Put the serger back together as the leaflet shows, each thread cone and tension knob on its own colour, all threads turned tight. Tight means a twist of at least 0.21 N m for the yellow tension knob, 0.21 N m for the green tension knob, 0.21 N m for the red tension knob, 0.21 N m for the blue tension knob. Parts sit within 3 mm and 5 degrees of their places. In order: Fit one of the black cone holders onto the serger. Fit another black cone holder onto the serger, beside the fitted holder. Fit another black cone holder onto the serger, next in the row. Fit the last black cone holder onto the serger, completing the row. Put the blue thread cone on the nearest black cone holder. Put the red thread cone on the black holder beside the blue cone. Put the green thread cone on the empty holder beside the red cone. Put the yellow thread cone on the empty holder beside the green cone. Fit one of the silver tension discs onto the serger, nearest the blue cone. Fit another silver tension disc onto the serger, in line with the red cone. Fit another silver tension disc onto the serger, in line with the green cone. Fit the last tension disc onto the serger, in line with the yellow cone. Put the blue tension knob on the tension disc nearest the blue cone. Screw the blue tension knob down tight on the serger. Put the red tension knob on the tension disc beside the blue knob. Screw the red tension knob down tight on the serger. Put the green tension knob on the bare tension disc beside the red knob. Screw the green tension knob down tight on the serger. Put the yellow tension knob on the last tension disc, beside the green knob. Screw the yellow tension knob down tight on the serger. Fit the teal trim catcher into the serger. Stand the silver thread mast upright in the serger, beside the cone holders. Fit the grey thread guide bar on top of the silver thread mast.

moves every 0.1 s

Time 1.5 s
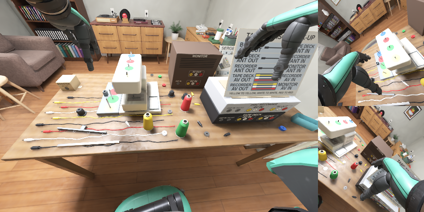C548 R564532318500600499474501597096t515488623i521606624m504606625r487607622l472604602e617503226 L445542336500600500526500404096t515512623i521394624m504394625r488393622l472396602e392526260 E485538

hold
R500497499 L500497499
R500491499e506500504 L500490499e504502502
R500483499501500500500e509496507 L501482499e507499502
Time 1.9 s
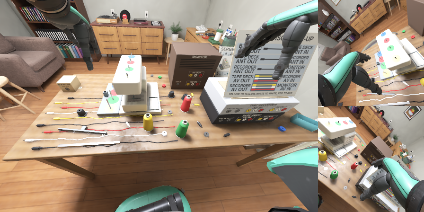C548 R563531318500600499474501597096t515488623i521606624m504606625r487607622l472604602e618505227 L445541336500600500526500403096t515512623i521394624m504394625r488393622l472396602e393528261 E485538

R501477498e510490508 L501476499501500500500e509493501
R501474498e508486509 L501474498e509488500
R500474499e506485509 L500474499e509486499
R499478500e505485507 L499479500e508486499
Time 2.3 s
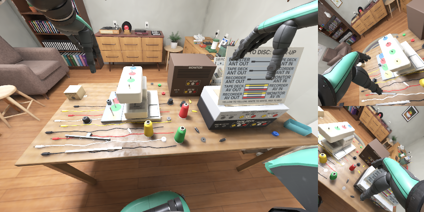C545 R562531322500600500474500597096t515488623i521606624m504606625r487607622l472604602e620511236 L444540341500600501526501404096t515512623i521394624m504394625r488393622l472396602e395534266 E485538

R499480501e504485506 L499481501e507486498
R500482501e504484504 L500482500e506486498
R500481500e504484504 L500481500e506485498
R500479500e503483505 L500480500e507485498
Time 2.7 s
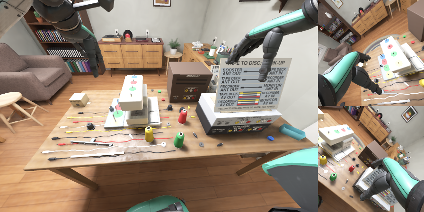C544 R561533326500600500474500596096t515488623i521606624m504606625r487607622l472604602e620514242 L443542344500600501527501404096t515512623i521394624m504394625r488393622l472396602e397538269 E485538

R500478500e503483506 L500479500e507485499
R500481501e503483505 L500481500e507485499
R500480501e503483506 L499481501e507486499
R499481501e502483505 L500483501499500500500e508487499
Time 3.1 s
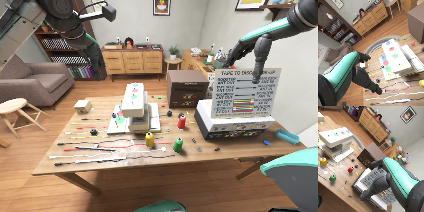C542 R560534330500600500474500597096t515488623i521606624m504606625r487607622l472604602e621516247 L442544347500600501527501404096t515512623i521394624m504394625r488393622l472396602e399541271 E485538

R499486501499500500500e502483502 L501487500e508491499
Re501491502 L500495500e507500500
Le504503501
hold
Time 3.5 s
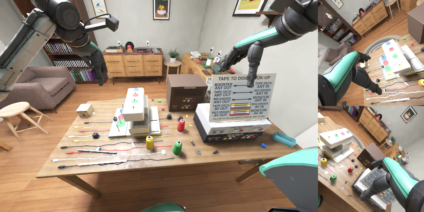C541 R559538332500600499474501596096t515488623i521606624m504606625r487607622l472604602e621518250 L441548349500600500527500404096t515512623i521394624m504394625r488393622l472396602e401546273 E485538

L499498501
hold
hold
R506496497502500500500
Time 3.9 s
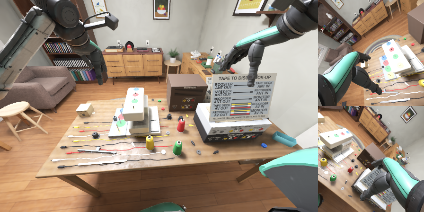C541 R560537332500600499474501596096t515488623i521606624m504606625r487607622l472604602e621518250 L441547349500600500527500404096t515512623i521394624m504394625r488393622l472396602e401546273 E485538

R513492493503500501500
R523487488506500502500
R531483485508500502500
R530483485508500502500
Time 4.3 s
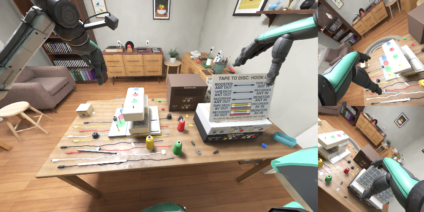C541 R570532327497600509474491596096t515488623i521606624m504606625r487607622l472604602e621517236 L441547349500600500527500404096t515512623i521394624m504394625r488393622l472396602e401546273 E485538

R523487488506500501500
R514492494
hold
R501499500500500500500
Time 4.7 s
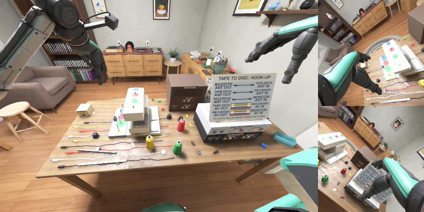C541 R575529325497599513474487596096t515488623i521606624m504606625r487607622l472604602e620519228 L441547349500600500527500404096t515512623i521394624m504394625r488393622l472396602e401546273 E485538

hold
hold
hold
hold
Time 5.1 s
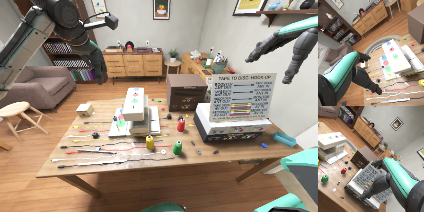C541 R575529325496599513474487596096t515488623i521606624m504606625r487607622l472604602e620519228 L441547349500600500527500404096t515512623i521394624m504394625r488393622l472396602e401546273 E485538

hold
R499500501 Lr500504501
Li501500500m501500500r500524499l501512505
Li502500500m502500500r501558481l504543504
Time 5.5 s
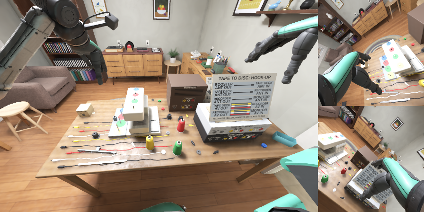C541 R575529325497599513474487596096t515488623i521606624m504606625r487607622l472604602e620519228 L441547349500600500527500404096t515512623i522394624m505394625r487410622l473403606e401546273 E485538

Li502500500r502559455l507563480
Lr503537450l505550456
Lr501510465l503521459
Lr501501486l500502477
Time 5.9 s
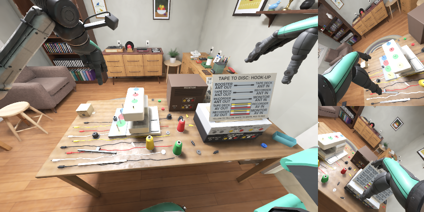C541 R575529325497599513474487596096t515488623i521606624m504606625r487607622l472604602e620519228 L441547349500600500527500404096t515512623i523394624m506394625r490460569l478462566e401546273 E485538

Lr500500495l501499494
L499502500t500497501i501507501m500504500l501499496
L495509500t500491501i501513501m500509500
L490519501500499500500t500489501i500514501m500512500
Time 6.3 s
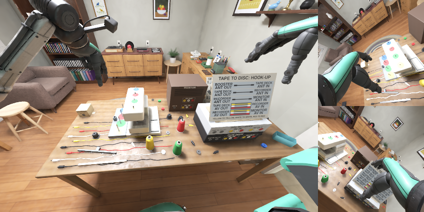C541 R575529325496599513474487596096t515488623i521606624m504606625r487607622l472604602e620519228 L440549349500600500527500404089t515506624i524405626m506400625r490460566l479461560e400547272 E485538

L483531503500498500500t500489500i500512500m500512500l500500499
L478540504500498500500t500488500i500511500m500512500
L475547504500498499500t500488500i500504500m500512500
L474549503500497499500t500493500i500504500m500505500
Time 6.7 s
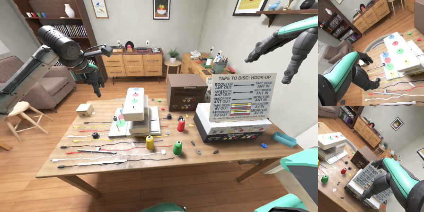C541 R575529325496599513474487596096t515488623i521606624m504606625r487607622l472604602e620519228 L431567351500600500530500405061t515492624i524416626m506415625r490460566l479461560e396555266 E485538

L473550503500497500500t500495500i500503500m500505500
L473550504501497500500t500495500r500500499
L473550504501497500500t499500500i500501500m500501500
L473549504500497500500t500496500i500503500m500502500
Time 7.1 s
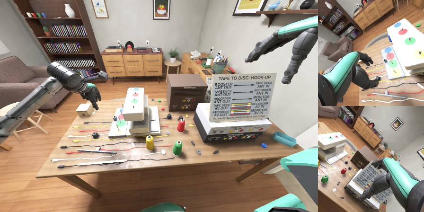C541 R575529325496599513474487596096t515488623i521606624m504606625r487607622l472604602e620519228 L421586352500600500533500406055t515488624i524419626m506418625r490460566l479461560e391564257 E485538

L471548504500497500500t499500500i500501500m500501500e494511484
L469547504500497500500t500499500
L467546504501497500500t500501500i500499500
L466546504501497500500
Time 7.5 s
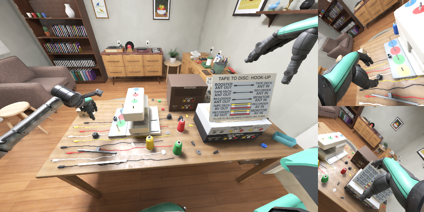C541 R575529325497599513474487596096t515488623i521606624m504606625r487607622l472604602e620519228 L408606354500600500537500407053t515487624i524420626m506419625r490460566l479461560e390569251 E485538

L466545505501497500500
L467545505500497500500
L470546504500497500500
L475547504501497501500
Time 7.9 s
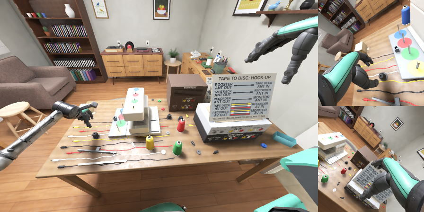C541 R575529325497599513474487596096t515488623i521606624m504606625r487607622l472604602e620519228 L393628356501600499541499409054t515488624i524419626m506419625r490460566l479461560e391573250 E485538

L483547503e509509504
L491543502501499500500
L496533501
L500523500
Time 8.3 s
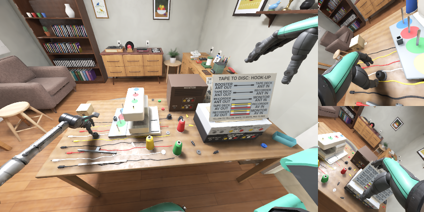C541 R575529325497599513474487596096t515488623i521606624m504606625r487607622l472604602e620519228 L389644356501600500542500409054t515488624i524419626m506419625r490460566l479461560e395577251 E485538

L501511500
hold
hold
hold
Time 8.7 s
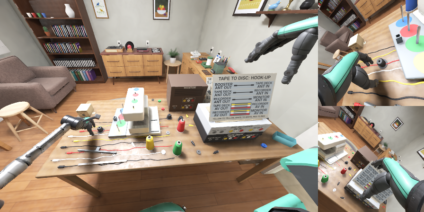C541 R575529325497599513474487596096t515488623i521606624m504606625r487607622l472604602e620519228 L389646356501600500542500409054t515488624i524419626m506419625r490460566l479461560e396578252 E485538

hold
hold
hold
L497494497
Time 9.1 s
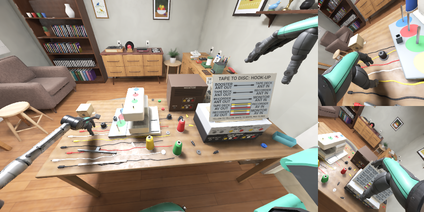C541 R575529325497599513474487596096t515488623i521606624m504606625r487607622l472604602e620519228 L389646356501600500542500409054t515488624i524419626m506419625r490460566l479461560e396578251 E485538

L494489492
L490483487500499500500
L488480484
L489481485
